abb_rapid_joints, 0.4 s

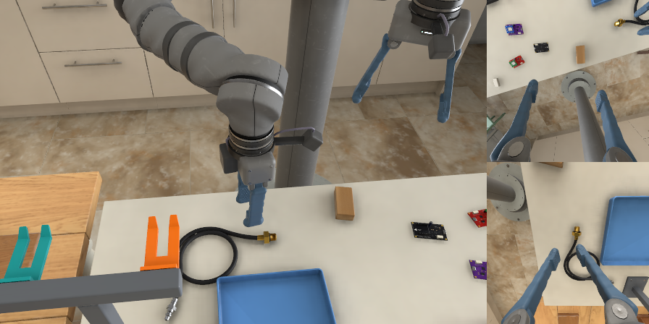R joints 75 17 -78 69 111 -112 152, 623 -85 78, -1 0 -100, 91 42 -1, 36. L joints 91 40 -83 112 135 -120 102, 470 145 219, 0 0 -100, -20 -98 0, 124. Camera 1029 -25 622, -68 -12 -72, -17 99 0
T_ROB_R: MoveAbsJ [74.8,17.0,-78.1,68.7,110.8,-112.3,152.1], vmax, fine, tool0;
T_ROB_R: g_MoveTo 36.0;
T_ROB_L: MoveAbsJ [91.2,39.6,-82.9,112.0,134.5,-119.7,101.6], vmax, fine, tool0;
T_ROB_L: g_MoveTo 124.0;

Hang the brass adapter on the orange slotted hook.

T_ROB_R: MoveAbsJ [74.3,8.3,-79.7,59.2,107.1,-107.7,160.6], vmax, fine, tool0;
T_ROB_L: MoveAbsJ [91.2,39.7,-82.9,112.1,134.5,-119.6,101.5], vmax, fine, tool0;
